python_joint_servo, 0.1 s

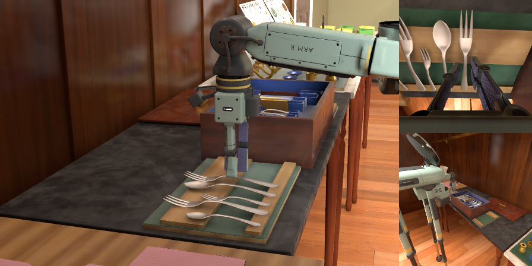R joints -104 99 80 105 78 97 -4, 533 369 833, 0 0 -100, 2 -100 0, 25. Torso joints 543. Base. Camera 265 1359 1197, 31 -91 -28, -95 -31 -2
arm.servo_j([-1.812, 1.736, 1.395, 1.832, 1.361, 1.694, -0.069])
arm.gripper.move(0.025)
torso.move(0.543)
base.move(0.000, 0.000, 0.000)

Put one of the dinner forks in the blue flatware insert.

arm.servo_j([-1.814, 1.722, 1.414, 1.843, 1.380, 1.678, -0.072])
